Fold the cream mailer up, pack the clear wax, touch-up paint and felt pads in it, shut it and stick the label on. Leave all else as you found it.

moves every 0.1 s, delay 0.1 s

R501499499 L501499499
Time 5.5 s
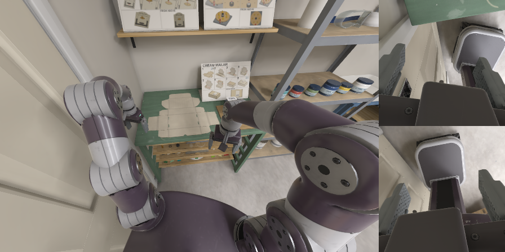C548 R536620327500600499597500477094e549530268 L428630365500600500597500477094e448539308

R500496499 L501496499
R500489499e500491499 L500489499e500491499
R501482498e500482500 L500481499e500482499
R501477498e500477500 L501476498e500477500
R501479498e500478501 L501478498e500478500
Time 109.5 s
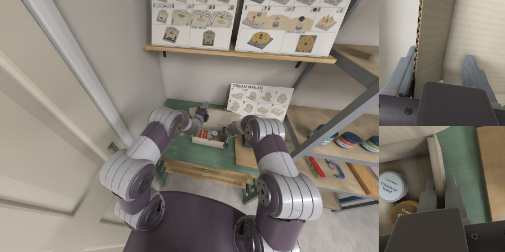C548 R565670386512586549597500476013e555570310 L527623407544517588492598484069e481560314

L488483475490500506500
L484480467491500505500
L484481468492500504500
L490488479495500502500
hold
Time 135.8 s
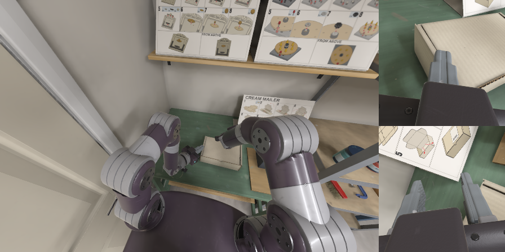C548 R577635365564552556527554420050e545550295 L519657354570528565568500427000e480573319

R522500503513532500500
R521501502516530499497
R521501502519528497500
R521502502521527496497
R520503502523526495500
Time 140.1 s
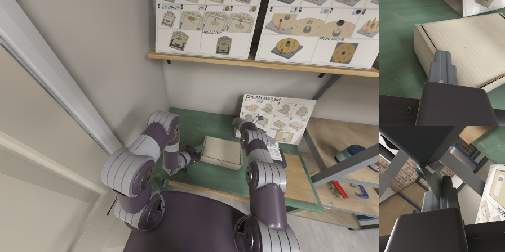C548 R627651358586523454513577563004e566604327 L519655353571528565568500426000e480571319

R500488493
R500481490
R500476490
R498472491
R498468491
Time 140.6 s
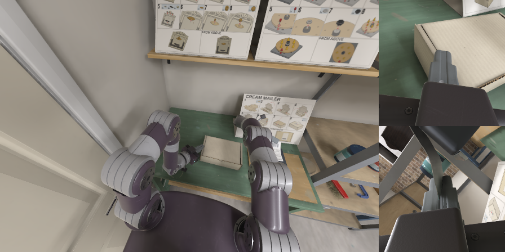C548 R627643354586524454513576563004e566591324 L519655354570528565568500427000e480571319

R498462492
R497458494499498499500
R488469498499487499500
R478485501499476500500
R473494502499470500500
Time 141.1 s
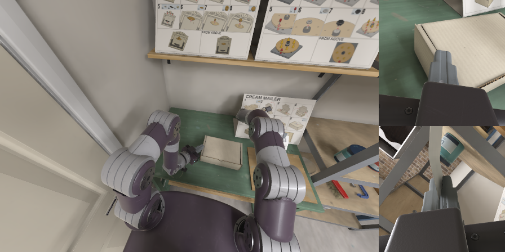C548 R623626352591522466505577564004e560571315 L519655354570528565568500427000e480571319

R472496503499469500500
R472497502499469501500
R472497502499469501500
R472498502499469500500
R472499501499468500500
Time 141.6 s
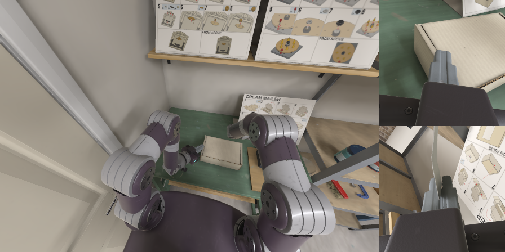C548 R608624353595522522469578554004e551556298 L519655354571528565568500427000e480571320

R471500501499468500500
R471500500500468500500
R471501500500468500500
R471501500500468499500e509490479
R471501500500467499500e513490490 Le502501501
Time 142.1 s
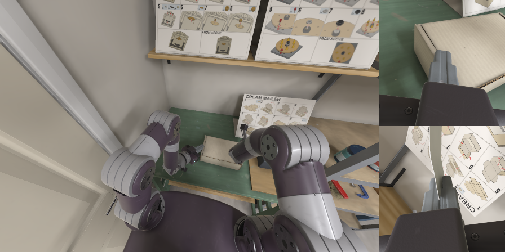C548 R592625353567522570445579528004e553549283 L519655354570528565568500427000e480571320

R471502499500467500500
R471504498500467500500
R472504498500467499500
R472503497501467499500
R472504497501467500500
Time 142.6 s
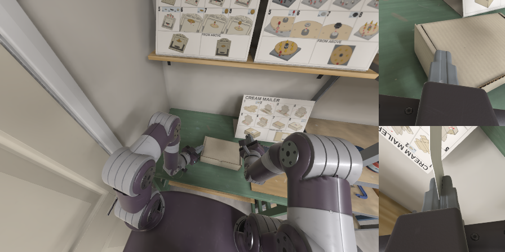C548 R576629351517522596440580492004e562550279 L519657354570528565568500427000e480573320

R472505496501467500500
R474505496501467499500
R475505496501467499500
R476506495502467499500
R476507495502467500500
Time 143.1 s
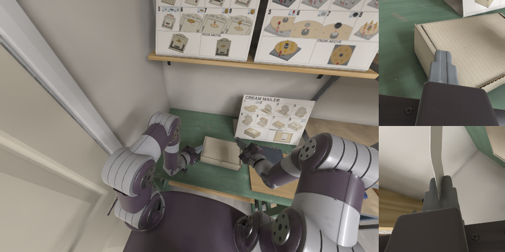C548 R561632349461522589455581461004e575554282 L519657354570528565568500427000e480573320

R477508495501467500500
R478509495501467499500
R480509495502469499500
R488506497502481500500
R496502499501493500500
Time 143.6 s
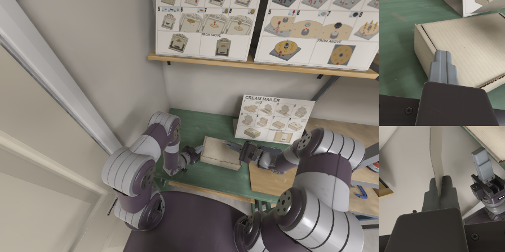C548 R548637346419521554484582445004e581562293 L519657354570528565568500427000e480573320

hold
hold
R501499501
hold
hold
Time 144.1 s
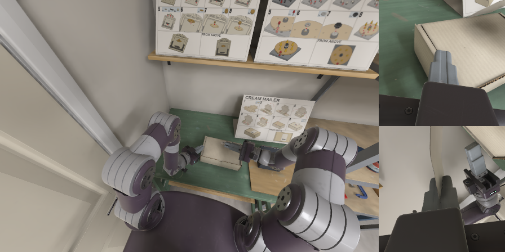C548 R548637346417520552485582445004e581562293 L519657354570528565568500427000e480573320

R500499501
hold
hold
hold
R501504501500503500500
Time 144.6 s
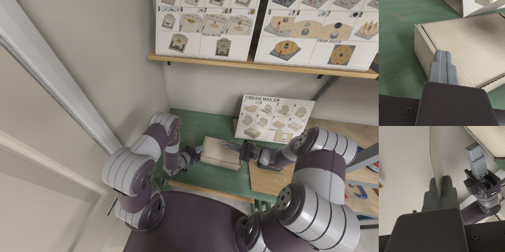C548 R548637346417520553485582445004e581562293 L519657354570528565568500427000e480573320

R502509502500505500500
R502510500500504500500
R500510497500502500500
R497513491
R495517486
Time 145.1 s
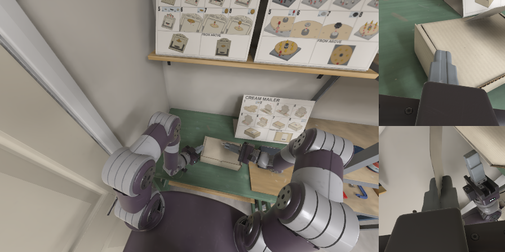C548 R549642346420520557482582446004e583566294 L519657354570528565568500427000e480573320

R495519486
R496519489
R497518491
R498516494
R498513496
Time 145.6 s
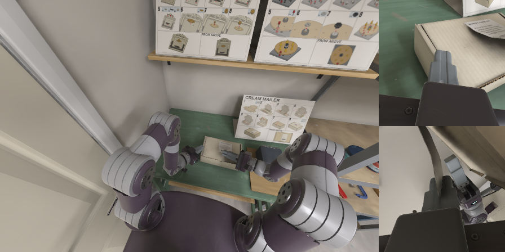C548 R547652340420520557482582446004e586574296 L519657354570528565568500427000e480573320

R499510497500500500510
R499505498500500500508
R499502499
hold
R499500498
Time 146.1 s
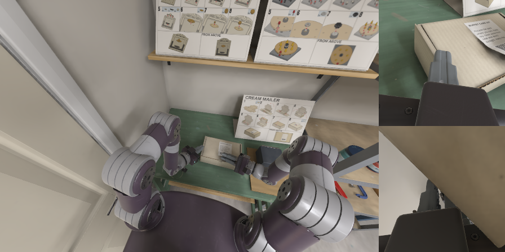C548 R546656339420520557482582446012e587577297 L519657354570528565568500427000e480573320

R497499491
R494498482
R491497473
R490496471
R493497481500500500500
